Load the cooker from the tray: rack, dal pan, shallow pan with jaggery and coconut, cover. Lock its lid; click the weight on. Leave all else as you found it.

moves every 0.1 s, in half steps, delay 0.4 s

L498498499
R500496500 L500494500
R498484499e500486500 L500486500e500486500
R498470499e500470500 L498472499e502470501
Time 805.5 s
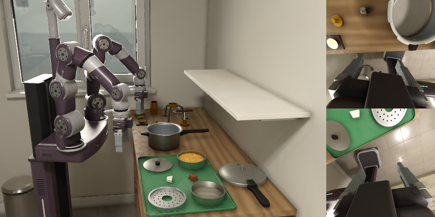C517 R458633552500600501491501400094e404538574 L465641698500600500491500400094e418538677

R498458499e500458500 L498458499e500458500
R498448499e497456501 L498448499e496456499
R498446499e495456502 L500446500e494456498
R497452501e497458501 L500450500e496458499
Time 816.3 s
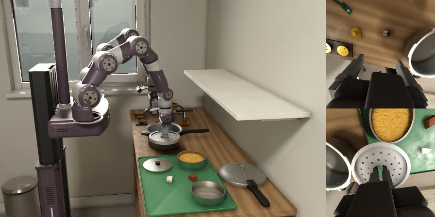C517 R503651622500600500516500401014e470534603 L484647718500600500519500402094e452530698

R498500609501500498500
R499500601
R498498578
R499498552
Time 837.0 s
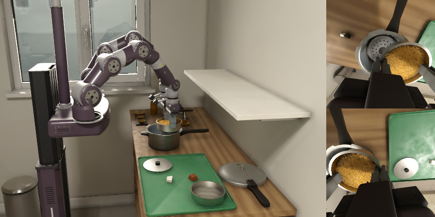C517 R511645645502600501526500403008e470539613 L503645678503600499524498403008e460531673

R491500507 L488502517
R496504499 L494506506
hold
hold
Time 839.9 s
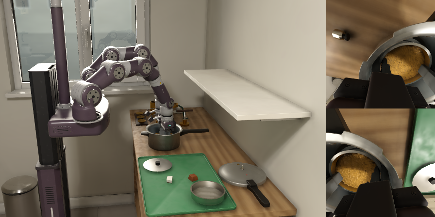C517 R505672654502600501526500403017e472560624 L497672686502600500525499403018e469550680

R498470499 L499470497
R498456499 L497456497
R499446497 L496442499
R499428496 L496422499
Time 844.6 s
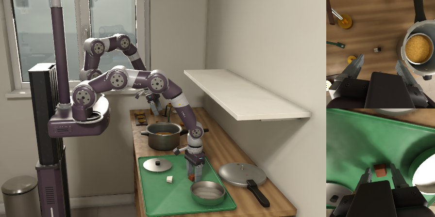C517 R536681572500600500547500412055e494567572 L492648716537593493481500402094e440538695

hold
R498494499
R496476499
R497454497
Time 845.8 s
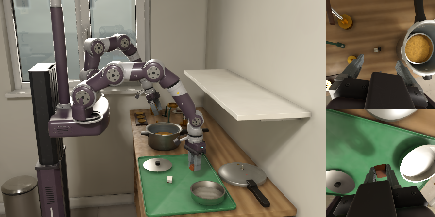C517 R536666567500600500555500416033e491555569 L492648716537593493481500402094e440538695

R508500433498464499500
R508500433498464499500
R508496433498462499500
R508500435500464500500
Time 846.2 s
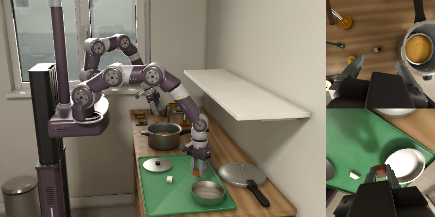C517 R539666551500600501578501437033e491559558 L493648716537593493481500402094e440538695

R508518448500472500500
R504538463498480499500
R502546482499490497500
R500544494499496497500
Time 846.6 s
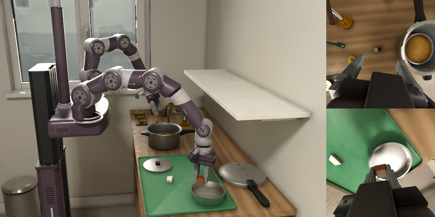C517 R542666537500600500592500460033e491563550 L493648716537593493481500402094e440538695

R497532501
R497520503500500500500
R497514501
R497510501
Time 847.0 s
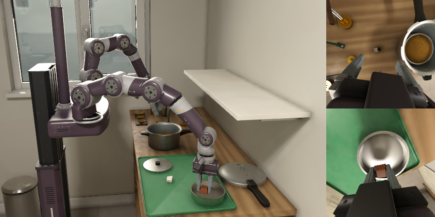C517 R543674530500600500596500472032e492573547 L493648716537593493481500402094e440538695

R498504499
hold
R497500501
hold
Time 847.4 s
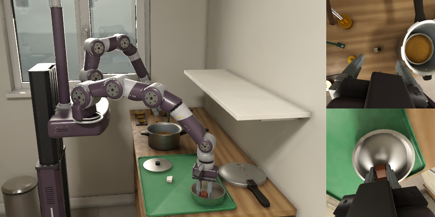C517 R543679530500600500596500472032e492576547 L492648716537593493481500402094e440538695

R497500501500500500512
hold
hold
hold
R497492501
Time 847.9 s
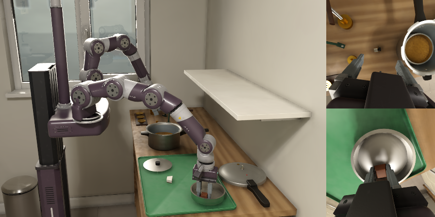C517 R543679530500600500596500472043e492577547 L492648716537593493481500402094e440538695

R497476501
R497456503
R487436512500498500500
R471430530500496500500
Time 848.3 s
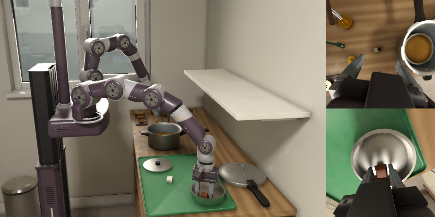C517 R543679530500600500596500472044e492577547 L493648716537593493481500402094e440538695

R450454552500492500500
R433484570500490500500
R426502580501488503500
R427504583501488503500
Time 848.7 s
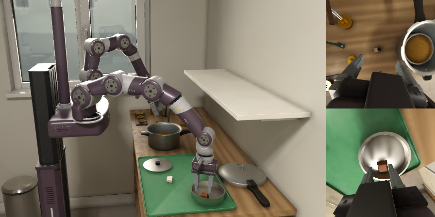C517 R540668533500600500596500474044e490564549 L493648716537593493481500402094e440538695

R426504580502488501500
R426502580502488501503
R429502577502490501500
R436504569500490500500
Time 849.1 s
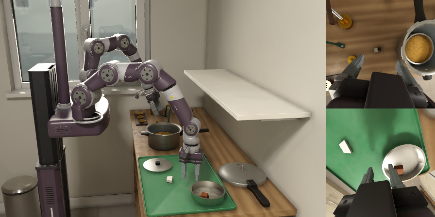C517 R526667548500600500598500481044e487552557 L492648716537593493481500402094e440538695

R454510547
R474516527501496503500
R488518511
R496514501 L499498497
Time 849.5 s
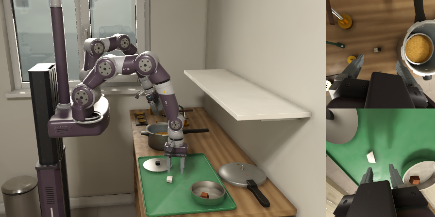C517 R511667564501600500599499489047e483546566 L492648716537593493481500402094e440538695

R498506499
hold
hold
R500516500
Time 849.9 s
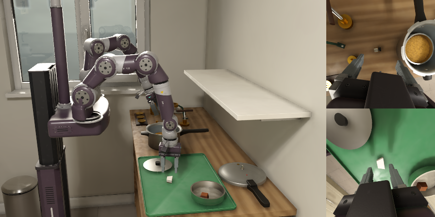C517 R508671567499600500600501490047e484548568 L493648716537593493481500402094e440538695

R500534500501502498500
R499538502
R498532499500502500500
R498524499
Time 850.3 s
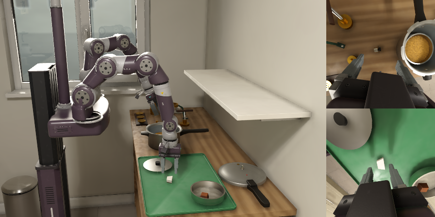C517 R508671567500600500600500490047e484548568 L492648716537593493481500402094e440538695

R498518499
R498510499
hold
hold
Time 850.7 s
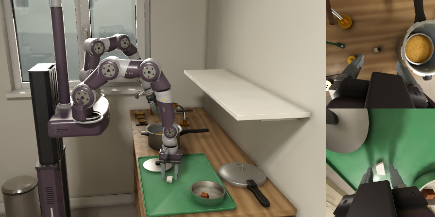C517 R508679568499600500599501489047e487554568 L493648716537593493481500402094e440538695

R498498499500500500472
hold
hold
hold
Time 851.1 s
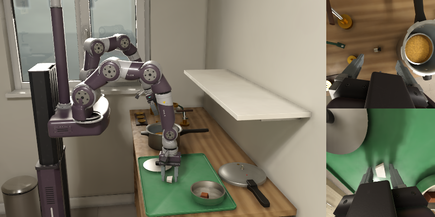C517 R508681568500600500599500489047e487557568 L492648716537593493481500402094e440538695

R497494501
R497474501
R499452497
R510430491500502500500
R524422479500504500500
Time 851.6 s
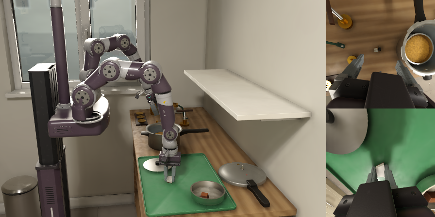C517 R508681568500600500599500489023e487556568 L492648716537593493481500402094e440538695

R552446459500508500500
R577478442500510500500
R589498432500512500500
R592502430498512499500
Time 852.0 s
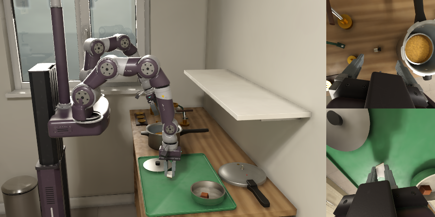C517 R509672567500600500599500489023e484549568 L492648716537593493481500402094e440538695

R591500432498512499500
R586500435499512497500e533558467 Le498500499
R569516448499510497500
R549538464499508497500
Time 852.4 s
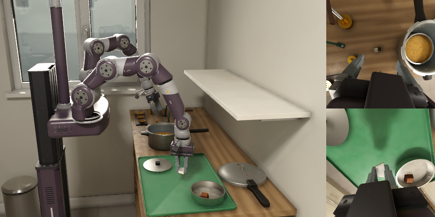C517 R526666555499600501598501481023e488552560 L493648716537593493481500402094e440538695

R526548481
R509546493
R500534500
R497522501
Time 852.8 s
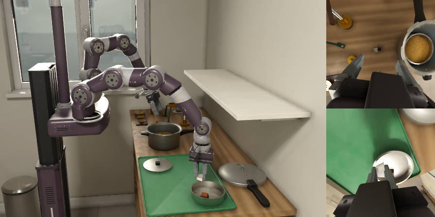C517 R541667544499600501597501474023e492562555 L492648716537593493481500402094e439538695

R497514501
R497512501
hold
R498502499
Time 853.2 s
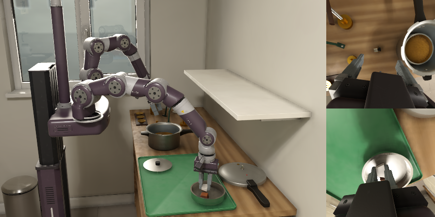C517 R545677542500600500596500472023e494573554 L493648716537593493481500402094e439538695

hold
hold
R497498501500500500513
hold
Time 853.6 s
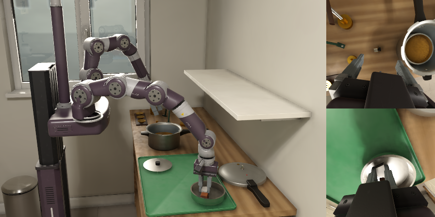C517 R545679542500600500596500472023e494575554 L493648716537593493481500402094e439538695

hold
hold
R498494499
R498476499
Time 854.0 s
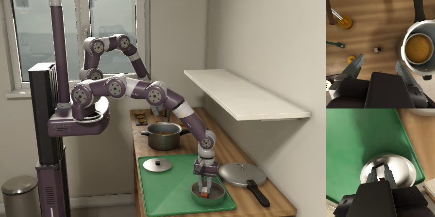C517 R545679542500600500596500472025e494575554 L492648716537593493481500402094e439538695

R496456501500500500497
R485436499
R469430498500500500492
R443454495
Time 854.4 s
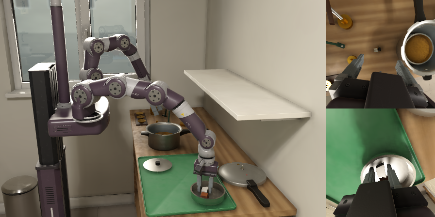C517 R545678542500600500596500472036e494574554 L493648716537593493481500402094e439538695

R426486493500500500497
R434502494
R457504496
R477506498
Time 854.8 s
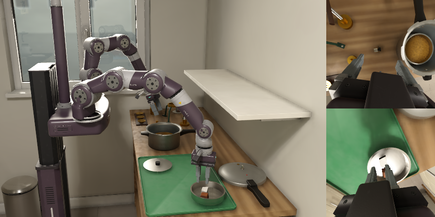C517 R541666541501600500596499472027e492563554 L493648716537593493481500402094e439538695

R490510499
R498506499
hold
hold
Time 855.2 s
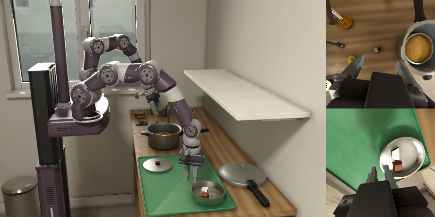C517 R530667540501600500596499472024e488554552 L492648716537593493481500402094e439538695

hold
R503518503
R509538503
R509544503
R504538501500500500500
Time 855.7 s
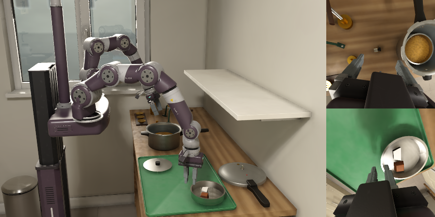C517 R529668540500600500596500472024e488555552 L493648716537593493481500402094e439538695

R497530501
R496522501
R497510501
hold
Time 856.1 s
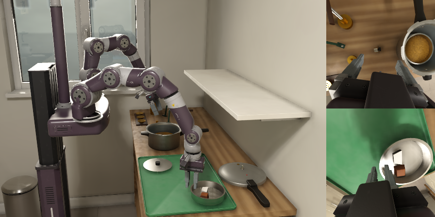C517 R531674541500600500596500472024e490561552 L493648716537593493481500402094e439538695

hold
R498498499500500500476
hold
hold
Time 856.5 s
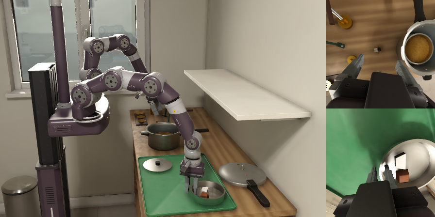C517 R531680541500600500596500472024e491566552 L492648716537593493481500402094e439538695

hold
R497498501500500500500
R497480501499500496500
R497458503498500493500
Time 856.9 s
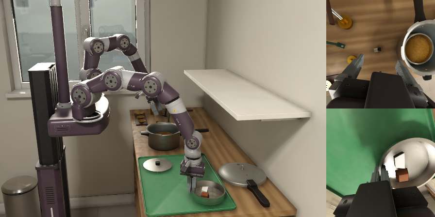C517 R531679541500600500596500472007e491565551 L492648716537593493481500402094e439538695

R495440515497500490500
R488438534497500490500
R480450559498500493500
R472466579
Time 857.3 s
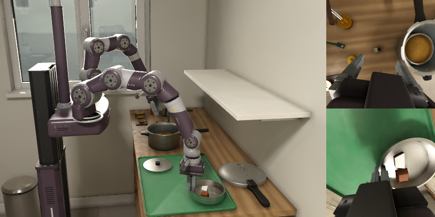C517 R531676541503600499596497472007e490561552 L493648716537593493481500402094e439538695

R470474591
R469476595500500500500
R468476593
R468476593
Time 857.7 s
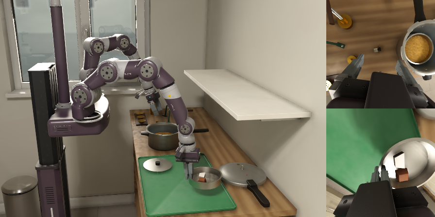C517 R527666552508600498596492472007e486549560 L492648716537593493481500402094e439538695

R468476593
R470476593
R470476593
R468476593
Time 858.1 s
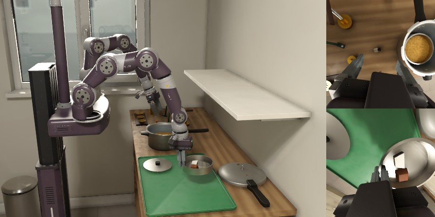C517 R522661569508600497596492472007e484543569 L493648716537593493481500402094e439538695

R468476593
R470478593
R470478593
R470476593
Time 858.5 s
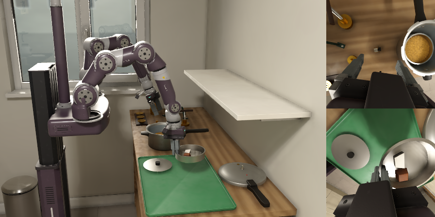C517 R515657588508600497596492472007e479538582 L492648716537593493481500402094e440538695

R470478591
R468482593
R470486593
R469488595
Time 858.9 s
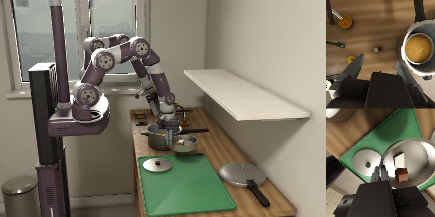C517 R507652610508600497596492472007e471534597 L492648716537593493481500402094e440538695

R469492595
R469496595
R470498593
R469498595
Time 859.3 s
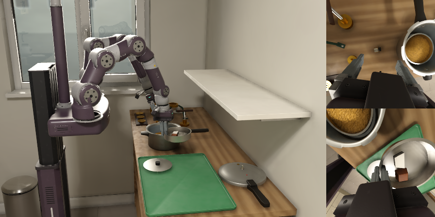C517 R501649630507600497596492472007e465533608 L492648716537593493481500402094e440538695

R469498595
R467500594
R470500591
R473500584
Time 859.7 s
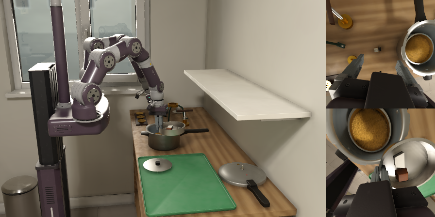C517 R495649647507600497596492472007e461536616 L492648716537593493481500402094e440538695

R477498566
R484496545
R492502523
R495506507501500498500
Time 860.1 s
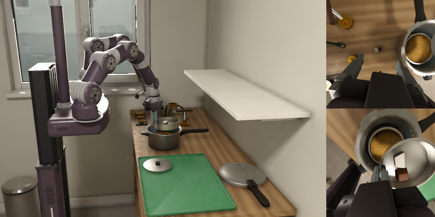C517 R487649669507600497596492472007e456543628 L492648716537593493481500402094e440538695

R498504499
hold
R499498497
hold
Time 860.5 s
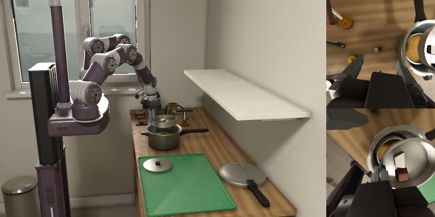C517 R485650675507600497596493472007e454546631 L492648716537593493481500402094e440538695

hold
hold
R499498496
hold
R499496496
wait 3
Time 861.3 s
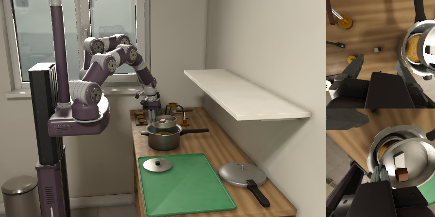C517 R485650675507600498596492472007e454546632 L492648716537593493481500402094e440538695

R496512499501500504500
R494528500501500509500
R494544498
R496550499
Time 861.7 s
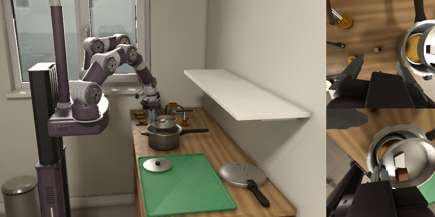C517 R485650675507600498596492472007e454546632 L492648716537593493481500402094e440538695

R498548499
R498542499
R499530497
R497520497
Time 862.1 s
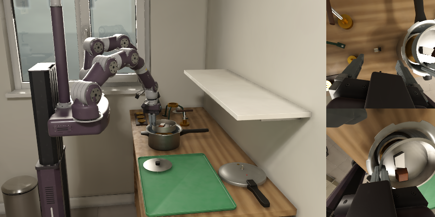C517 R485659675503600498596497472007e456553634 L493648716537593493481500402094e440538695

R499512497
R499512497
R499506497
R497502497500500500500
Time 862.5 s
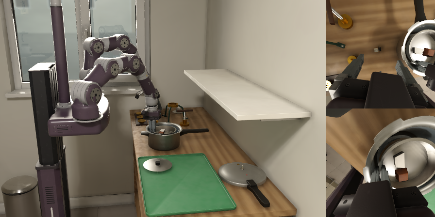C517 R485666675503600498596496472007e457558635 L492648716537593493481500402094e440538695

hold
hold
R496498499501500503500
R496496501504500508510
R497496501502500505507
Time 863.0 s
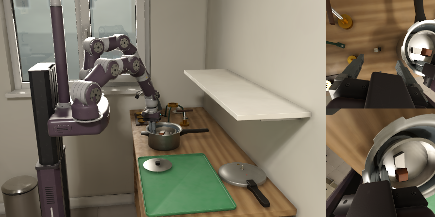C517 R485668675503600498596496472007e458559635 L492648716537593493481500402094e440538695

R496494499
R497480497500500500500
R497462497
R498448499
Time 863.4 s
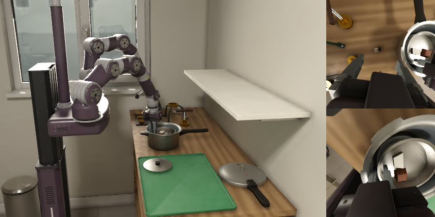C517 R485667676500600500596500472017e458559635 L493649716537593493481500402094e440538695

R498442493500500500505
R502434475500504500500
R504434451500510500509
R506460422500516500500
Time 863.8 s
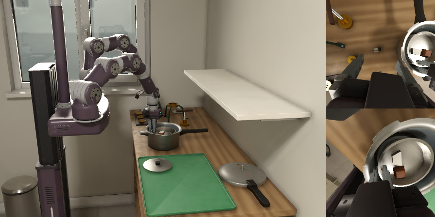C517 R484661676500600500596500472014e458554634 L492648716537593493481500402094e439538695

R508488399499518502510
R510504387499520502500
R510510387498522499510
R512514388498522499500
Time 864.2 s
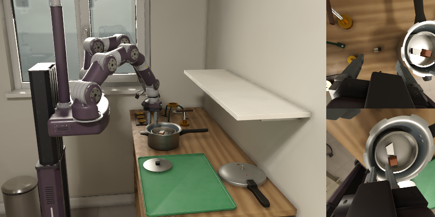C517 R486649667501600501594500466028e457542626 L492648716537593492481500402094e440538695

R509520389497522501500
R508526391499522502500
R510532391500522500500
R512538394498522499500
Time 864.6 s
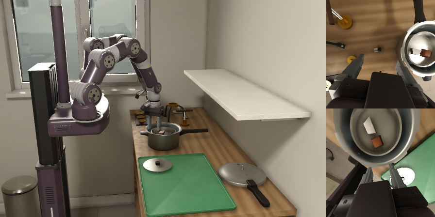C517 R488651647500600501589500454048e460537618 L492648716537593493481500402094e440538695

R509544395498522499500
R507546401498522499500
R507542412498520499500
R505536438498514499500
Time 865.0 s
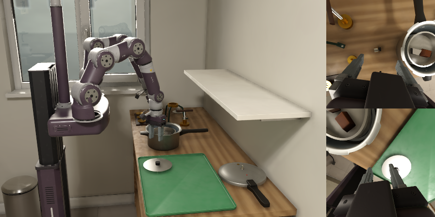C517 R492658622500600501579501439048e468537605 L492648716537593493481500402094e440538695

R502532465
R499524485
R499514496501502498500
R499506497
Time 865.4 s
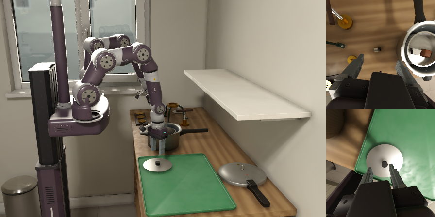C517 R494666606499600500571501429048e474541598 L492648716537593493481500402094e440538695

hold
hold
hold
R500514500
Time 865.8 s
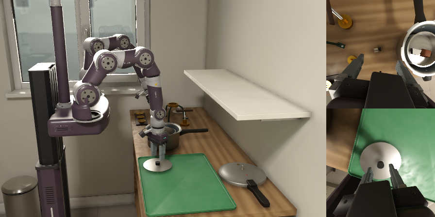C517 R494670603500600500569500428048e477545596 L492648716537593493481500402094e439538695

R499530502
R498534499
R498526499
R498520499
R498516499
